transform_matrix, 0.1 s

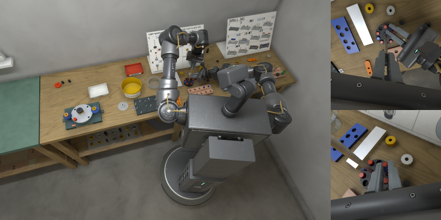R 605 86 58, 32 69 -64, 91 -42 0, 10. L 579 103 197, 0 0 -100, -17 -99 0, 7. Base. Camera -361 281 1244, 48 -1 -88, 7 -100 4
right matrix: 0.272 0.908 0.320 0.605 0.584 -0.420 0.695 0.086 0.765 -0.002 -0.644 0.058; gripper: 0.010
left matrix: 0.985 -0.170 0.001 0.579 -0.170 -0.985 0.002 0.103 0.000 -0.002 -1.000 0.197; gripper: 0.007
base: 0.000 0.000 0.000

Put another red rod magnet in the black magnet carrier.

right matrix: 0.271 0.908 0.321 0.604 0.584 -0.420 0.695 0.087 0.765 -0.001 -0.644 0.050; gripper: 0.009
left matrix: 0.985 -0.170 0.001 0.579 -0.170 -0.985 0.001 0.104 0.001 -0.002 -1.000 0.198; gripper: 0.000
